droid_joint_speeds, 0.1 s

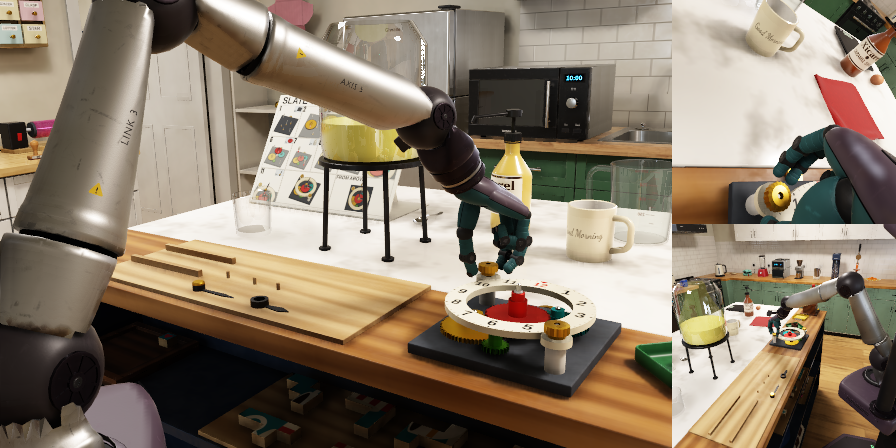R joints -47 31 -31 86 9 32 11, 604 237 73, -2 0 -100, 99 12 -2, 37, tips 15 21 124, 24 72 125, 6 73 125, -10 41 64, -21 39 58. Torso joints 612. Base. Camera 187 -543 359, 24 94 -25, 97 -26 -3

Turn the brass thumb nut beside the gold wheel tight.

[1.42, 0.05, 1.46, -0.21, 0.77, 0.37, -2.49, 0.61, 0.000, 0.000, 0.000, 0.000, 0.000, 0.000, 0.000, 0.000, 0.000, 0.001, -0.010, 0.010, 0.000, 0.000, 0.000, 0.000, 0.000, 0.000, 0.00]
